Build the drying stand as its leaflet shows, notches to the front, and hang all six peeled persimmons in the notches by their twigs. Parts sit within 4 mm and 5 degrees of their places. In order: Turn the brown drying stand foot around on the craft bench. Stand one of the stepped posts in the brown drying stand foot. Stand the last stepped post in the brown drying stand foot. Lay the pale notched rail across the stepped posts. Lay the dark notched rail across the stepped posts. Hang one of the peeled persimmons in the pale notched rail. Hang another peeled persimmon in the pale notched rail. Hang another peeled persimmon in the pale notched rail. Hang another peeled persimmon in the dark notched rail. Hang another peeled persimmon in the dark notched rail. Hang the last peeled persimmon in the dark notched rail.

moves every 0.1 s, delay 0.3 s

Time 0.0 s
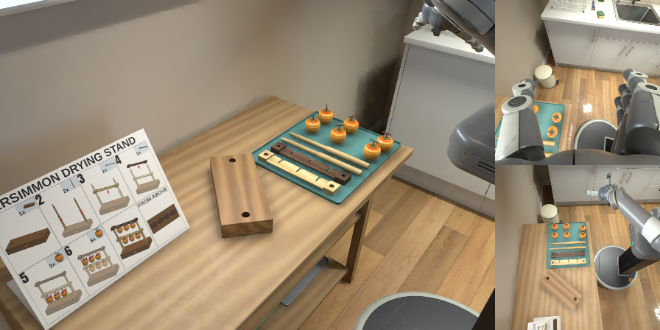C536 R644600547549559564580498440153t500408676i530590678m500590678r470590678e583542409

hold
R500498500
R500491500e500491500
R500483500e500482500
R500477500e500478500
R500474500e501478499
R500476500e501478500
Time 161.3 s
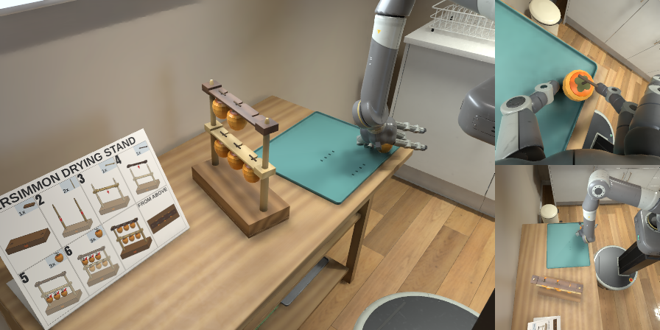C536 R620701554543573553590469470065t500455676i530625657m500543678r470624657e604553529

Rt500505500m500495500
Rt500505500m500495500
Rt500505500m500500499
Rt500501499m500498499
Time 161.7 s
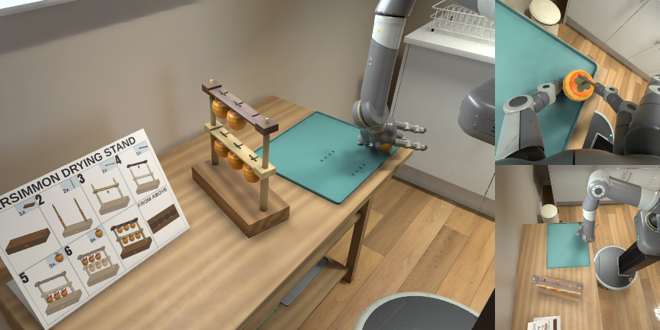C536 R620701554543573553590469470054t500460676i530625657m500537678r470624657e604553529

Rt500504499i500498501m500493498r500499501
Rt500506499i500494505m500487498r500495505
Rt500508499i500493506m500486498r500492507
Ri500492506r500492507
Rt500508498i500492506r500492506
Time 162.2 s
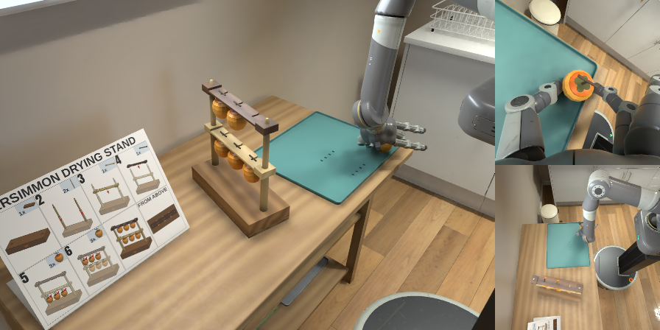C536 R620701554543573553590469470051t500462676i530621660m500536678r470622660e604553529

Ri500492506r500491506
Ri500492505r500493505
Ri500492505r500492505
R501497500500498500500i500492505r500492505
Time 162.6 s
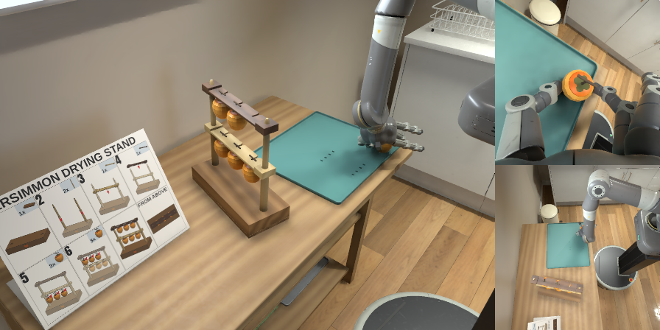C536 R620701554543573553590469470051t500462676i530612667m500536678r470611668e604553529

R501494499500495500500i500492505r500495503
R501495499500490500500i500492504r500496502e503495501
R502498499500485500500e505499503
R503499499500482501500m500488497r500497501
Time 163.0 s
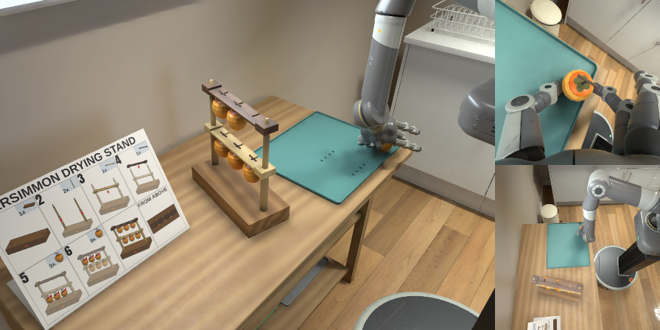C536 R620700554541573555591469473051t500462676i530603672m500535678r470604672e604552529

R503499499501482501500i500496501r500497502
R503500499501482500500r500496502
R503500499500481500500
R502500499500481500500r500499500
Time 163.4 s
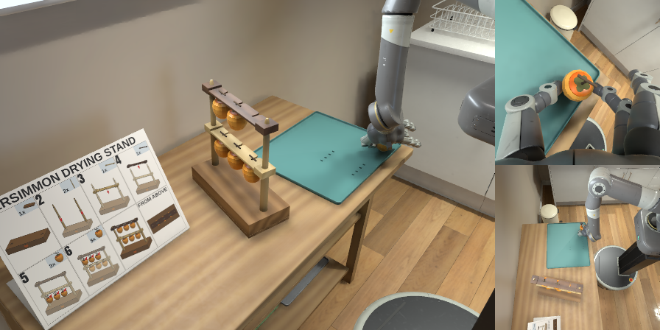C536 R621699554526573563595470497051t500462676i530597675m500535678r470600674e606552530

R503500499500482500500r500499500
R502500499500485500500
R502500500500489501500r500497501
R502503501500493501500e509506506
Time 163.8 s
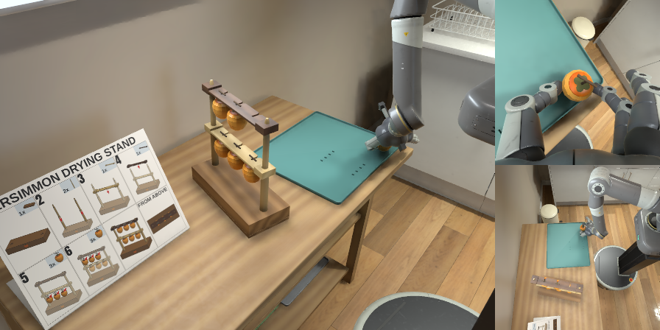C536 R621699554505573568591469526051t500462676i530594676m500535678r470597675e608554532

R501506500500497500500
R500504500500499500500
hold
R500500500
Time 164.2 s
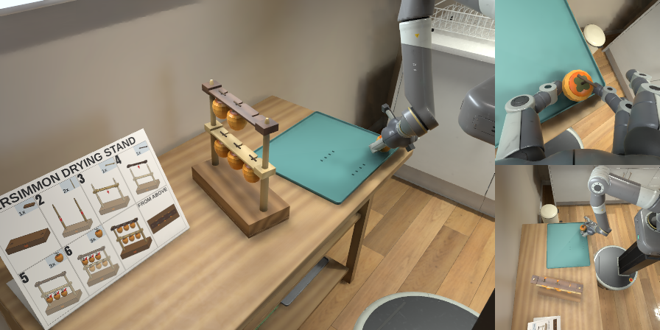C536 R622701554499573568589469534051t500462676i530594676m500535678r470595676e611556534

hold
Rt500506499m500491498
Rt500502500m500497500
Rt500499500m500501500
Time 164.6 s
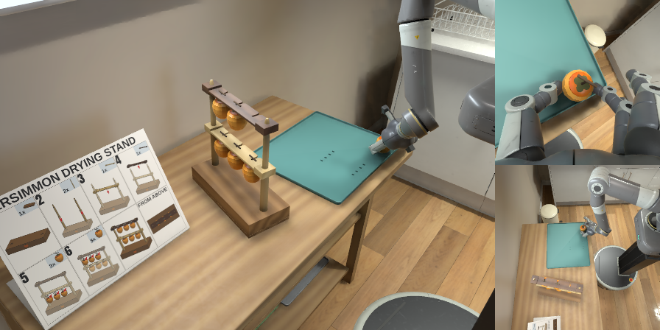C536 R621701554498573568589470535054t500461676i530594676m500537678r470595676e611556535

Rt500498500m500502500
Rt500497500m500503500
Rt500496500m500504500
Rt500491500i500514493m500508500r500514492
Rt500493500i500517491r500517491
Ri500521488r500517490
Ri500515490r500515490
R500500500501500500500i500512491r500513490
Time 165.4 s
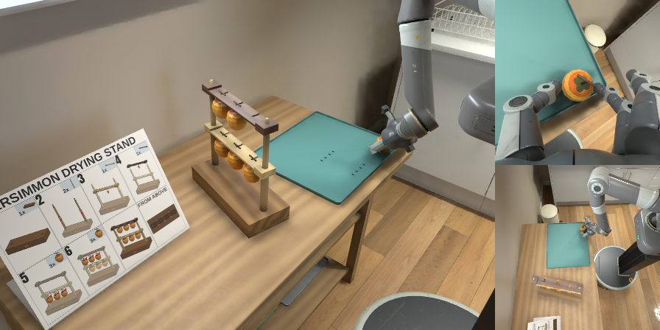C536 R622701554498573568589470535064t500455676i530601673m500543678r470601673e611556535

R500500499503502501500i500509493r500511492
R499501498506505502500
R499502497509508503500
R499502497511510504500
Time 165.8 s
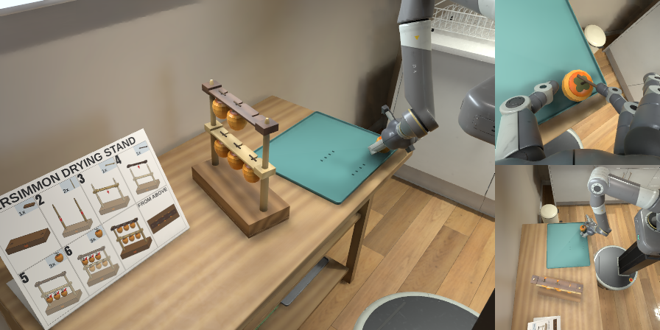C536 R622701554499572569589469534070t500453676i530620661m500545678r470620661e611557535

R499503496513511504500
R498503496514511503500
R498503496514511502500
R497503496514512501500
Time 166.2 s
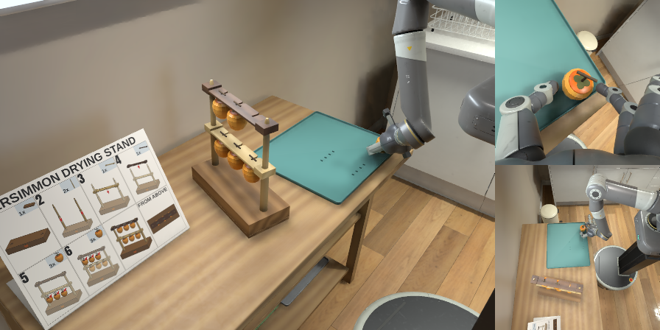C536 R621701553505562578594471518070t500452676i530625657m500546678r470624657e607568533

R497503496514511500500
R497502497513510499500e482526483
R498502498510508499500
R498502499507506500500
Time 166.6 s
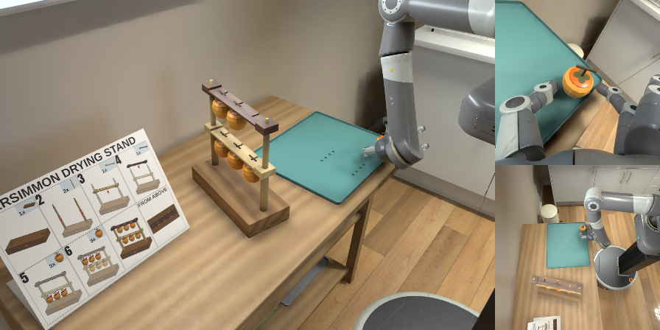C536 R621702552518545587596472495070t500452676i530624657m500546678r470624657e598581527

R499501499
hold
hold
hold
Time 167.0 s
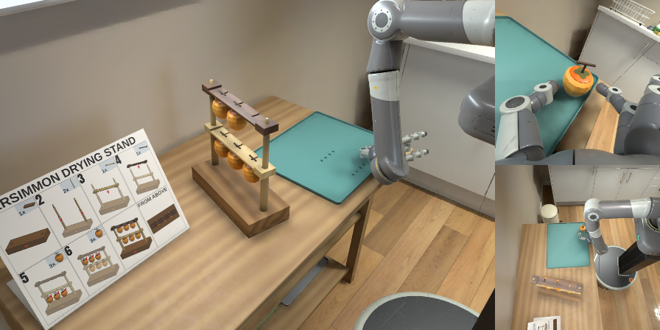C536 R620703551527533590594473481070t500452676i530624657m500546678r470624657e594587522

R500500500500498500500
R500499499500495500500
R501499499500495499500
R501500500500496499500
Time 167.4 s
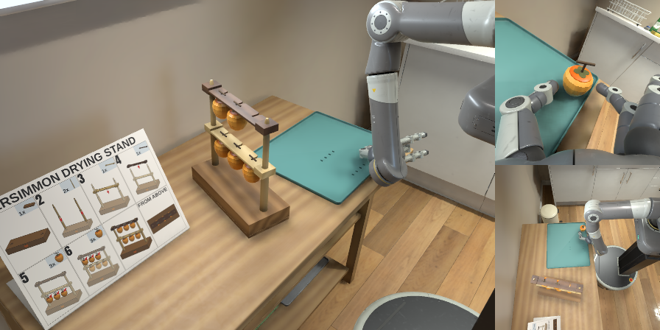C536 R620703551527533590594473482070t500452676i530624657m500546678r470624657e594587522

hold
hold
hold
Rt500505500m500495500
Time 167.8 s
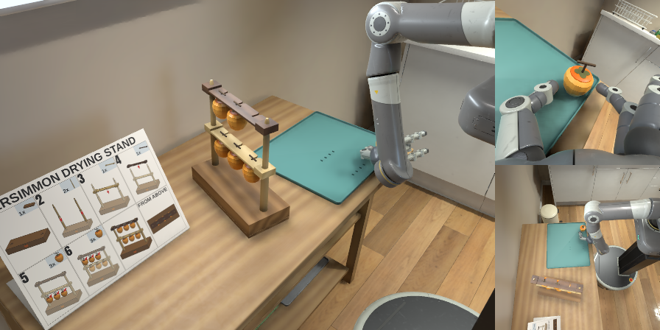C536 R620702551521533592595472488070t500452676i530624657m500546678r470624657e593588521

hold
Rt500505500m500495500
Rt500505500m500495500
Rt500505500m500495500
Rt500505500m500495500
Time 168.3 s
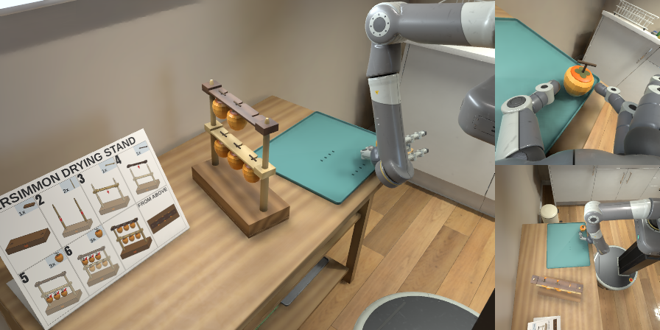C536 R620702551521533592595472488061t500457676i530624657m500541678r470624657e593588521

Rt500505500m500495500
Rt500505500m500495500
Rt500505500m500499500
Rt500505500m500501500
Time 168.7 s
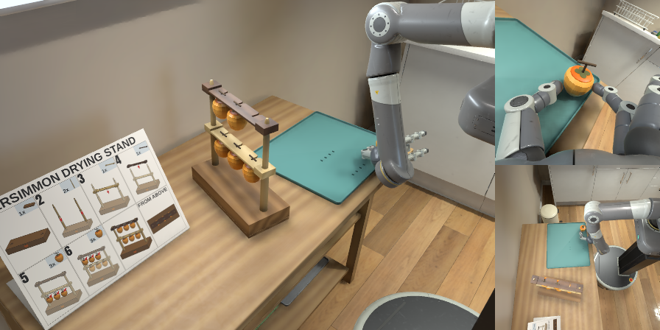C536 R620702551521533592595472488051t500462676i530624657m500536678r470624657e593588521

Rt500501499m500497499
Rt500503499i500499501m500491498r500498502
Rt500505499i500495505m500486497r500494505
Rt500507498i500491508m500486497r500493506
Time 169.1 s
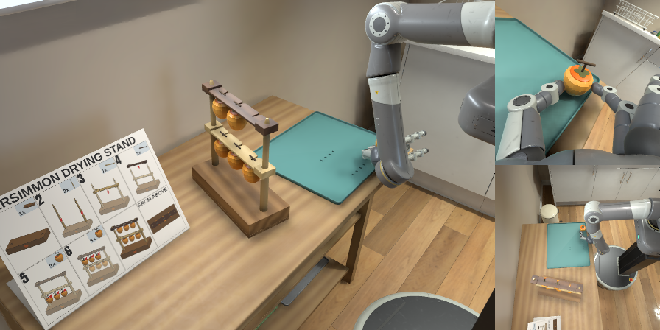C536 R620702551521533592595472488048t500465676i530624657m500536678r470624657e593588521

Rt500508498i500491507r500492506
Ri500492506r500492506
Ri500492506r500492506
Ri500492505r500492505
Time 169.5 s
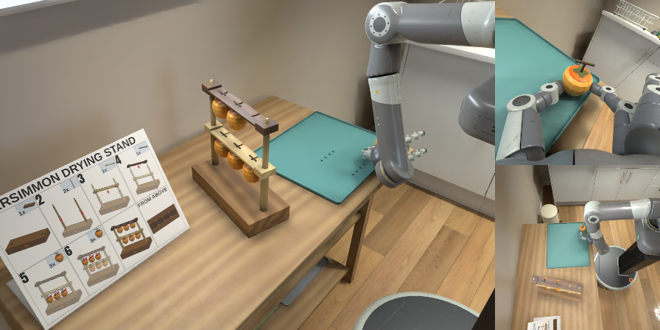C536 R620702551521533592595472488045t500465676i530615665m500533678r470616664e593588521

Ri500492505r500492505
R500493500r500492505
R500482500i500494503r500492505e499485502
R495470501500498500500e500474504
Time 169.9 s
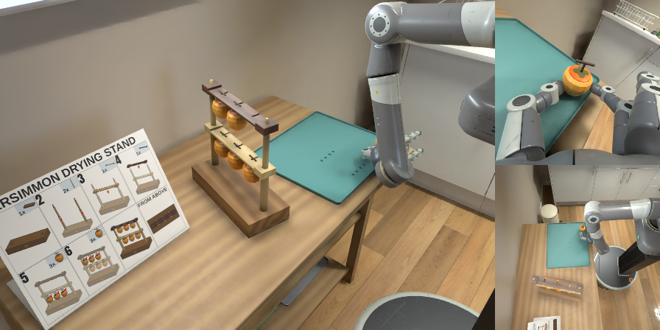C536 R620702551521533592595472488045t500465676i530607671m500533678r470607670e593588521

R487462503500496500500i500494503e499464503
R475464507500492500500i500494503
R462475511499488500500
R454484512499485499500e501478500
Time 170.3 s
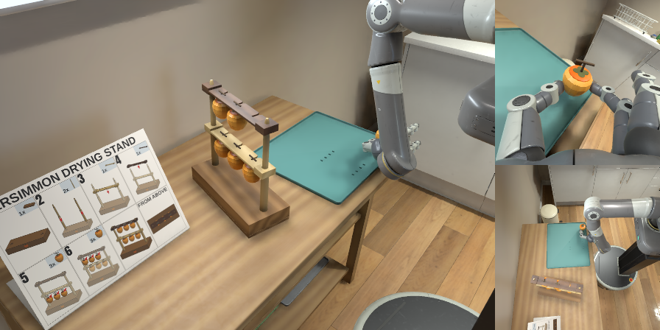C536 R616688552517534593596472493045t500465676i530600674m500532678r470600675e593576523

R452487512499484499500i500497501
R451487511499484500500
R450486509499483500500
R451486505498483499500e503477499
